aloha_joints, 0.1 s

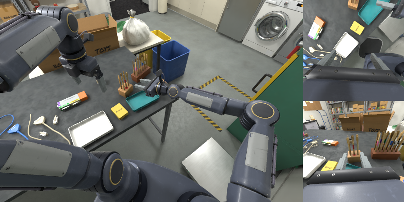R joints 1 79 56 83 -42 5 -38, 511 275 144, 19 94 -28, 98 -19 0, 40. L joints 15 -11 1 98 -19 89 -14, 299 377 300, 0 0 -100, 0 -100 0, 110. Torso joints 464. Camera 42 28 670, 57 22 -79, 35 -94 0
[0.259, -0.199, 0.016, 1.708, -0.335, 1.547, -0.249, 1.00, 0.025, 1.378, 0.978, 1.452, -0.725, 0.088, -0.657, 0.36, 0.464]

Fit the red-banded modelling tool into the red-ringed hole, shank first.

done
